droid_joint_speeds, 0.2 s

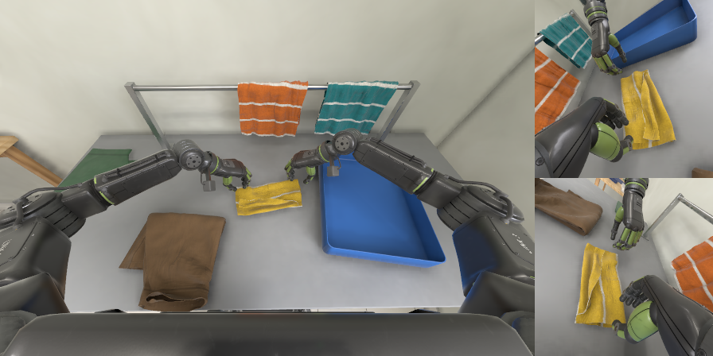R joints 59 41 -68 90 86 -58 -31, 503 -115 84, -2 1 -100, 34 94 0, 36, tips 15 22 124, 21 73 125, 4 74 125, -12 76 122, -27 78 110. L joints 58 45 -72 102 74 -53 -13, 471 104 80, 0 0 -100, -45 89 0, 21, tips 16 -34 122, 21 -68 124, 4 -72 124, -13 -76 122, -27 -78 109. Torso joints 431. Base. Head 0 52. Camera 99 0 613, 61 0 -79, 0 -100 0

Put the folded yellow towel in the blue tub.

[0.03, -0.27, 0.03, -0.52, 0.39, -0.26, -0.97, 0.57, 0.000, 0.000, 0.000, 0.000, 0.000, 0.000, 0.000, 0.000, 0.000, 0.000, 0.000, 0.000, 0.000, 0.000, 0.000, 0.03, -0.21, -0.02, -0.39, 0.38, -0.06, -0.73, 0.57, -0.003, 0.030, 0.004, 0.000, -0.018, 0.002, 0.000, -0.010, 0.002, 0.000, 0.000, 0.000, 0.000, 0.000, 0.000, 0.000, 0.000, 0.000, 0.00, 0.00, 0.00]
